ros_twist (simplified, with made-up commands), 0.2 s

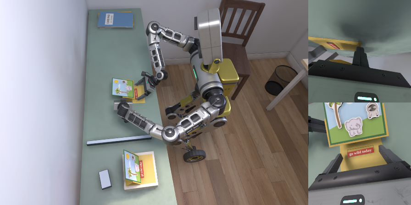R 443 -59 32, 70 -1 -71, 0 -100 1, 110. L 549 10 28, 5 -76 -65, 99 -3 11, 0. Base. Camera 506 768 1142, -12 -54 -83, -99 13 6

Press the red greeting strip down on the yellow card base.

right_twist: {linear: {x: 0.045, y: 0.001, z: -0.052}, angular: {x: 0.00, y: 0.00, z: 0.00}}
right_gripper: {position: 0.110}
left_twist: {linear: {x: 0.000, y: 0.000, z: 0.000}, angular: {x: 0.00, y: 0.00, z: 0.00}}
left_gripper: {position: 0.000}
cmd_vel: {linear: {x: 0.000, y: 0.000}, angular: {z: 0.00}}
